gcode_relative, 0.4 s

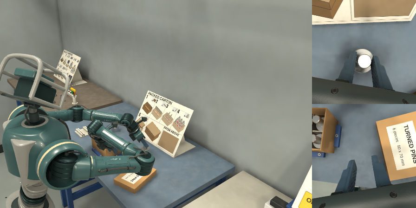R 380 17 149, 48 15 -86, 29 -96 0, 29. L 630 76 65, 49 -14 -86, -26 -97 1, 28. Base. Camera -222 -1098 958, 57 72 -40, 79 -62 1

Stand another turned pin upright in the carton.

T2 G91 G1 X0.0 Y-0.2 Z7.0 A0.0 B0.0 C0.0 S13.4
